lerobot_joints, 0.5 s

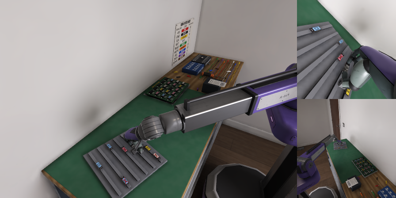R joints -41 84 255 -37 -74 65, 706 427 44, -5 -13 -99, 94 -34 0, 11, tips 17 25 104, 18 69 105, 6 34 77, -8 29 70, -17 31 63. Torso joints 674. Base. Camera 462 892 654, 30 -78 -55, -93 -37 2
{"j1.pos": -40.5, "j2.pos": 84.1, "j3.pos": 254.8, "j4.pos": -36.9, "j5.pos": -73.8, "j6.pos": 65.1, "grip.pos": 12, "thumb_x.pos": 17.5, "thumb_y.pos": 25.4, "thumb_z.pos": 104.4, "index_x.pos": 17.7, "index_y.pos": 69.3, "index_z.pos": 105.1, "middle_x.pos": 6.3, "middle_y.pos": 33.7, "middle_z.pos": 77.2, "ring_x.pos": -8.1, "ring_y.pos": 29.5, "ring_z.pos": 70.4, "little_x.pos": -17.1, "little_y.pos": 30.9, "little_z.pos": 62.6, "t1.pos": 673.5, "forward.pos": 0.0, "left.pos": 0.0, "turn_left.pos": 0.0}

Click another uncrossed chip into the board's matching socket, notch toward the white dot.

{"j1.pos": -24.7, "j2.pos": 83.3, "j3.pos": 160.5, "j4.pos": -18.9, "j5.pos": -50.0, "j6.pos": 21.9, "grip.pos": 0, "thumb_x.pos": 17.4, "thumb_y.pos": 37.4, "thumb_z.pos": 99.5, "index_x.pos": 19.4, "index_y.pos": 56.2, "index_z.pos": 99.1, "middle_x.pos": 7.4, "middle_y.pos": 33.0, "middle_z.pos": 72.8, "ring_x.pos": -8.0, "ring_y.pos": 29.5, "ring_z.pos": 65.5, "little_x.pos": -16.1, "little_y.pos": 30.9, "little_z.pos": 59.8, "t1.pos": 673.6, "forward.pos": 0.0, "left.pos": 0.0, "turn_left.pos": 0.0}
